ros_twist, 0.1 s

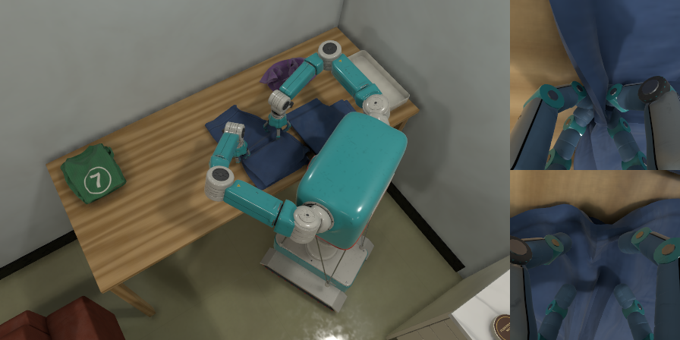R 403 -146 828, 0 0 -100, -60 80 0, 54, tips 0 -34 123, 34 0 123, 0 34 123, -33 0 123. L 473 45 803, -3 -6 -100, 44 -90 4, 5, tips 0 12 118, 5 0 118, 0 -7 119, -11 0 119. Base. Camera -72 753 2351, 26 -39 -88, -84 -55 0

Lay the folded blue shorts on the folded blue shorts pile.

right_twist: {linear: {x: 0.004, y: 0.000, z: -0.038}, angular: {x: 0.00, y: 0.00, z: 0.00}}
right_gripper: {position: 0.059}
right_thumb: {thumb_x: 0.000, thumb_y: 0.000, thumb_z: 0.000}
right_index: {index_x: 0.000, index_y: 0.000, index_z: 0.000}
right_middle: {middle_x: 0.000, middle_y: 0.000, middle_z: 0.000}
right_ring: {ring_x: 0.000, ring_y: 0.000, ring_z: 0.000}
left_twist: {linear: {x: 0.000, y: 0.000, z: 0.000}, angular: {x: 0.00, y: 0.00, z: 0.00}}
left_gripper: {position: 0.000}
left_thumb: {thumb_x: 0.000, thumb_y: 0.000, thumb_z: 0.000}
left_index: {index_x: 0.000, index_y: 0.000, index_z: 0.000}
left_middle: {middle_x: 0.000, middle_y: 0.000, middle_z: 0.000}
left_ring: {ring_x: 0.000, ring_y: 0.000, ring_z: 0.000}
cmd_vel: {linear: {x: 0.000, y: 0.000}, angular: {z: 0.00}}
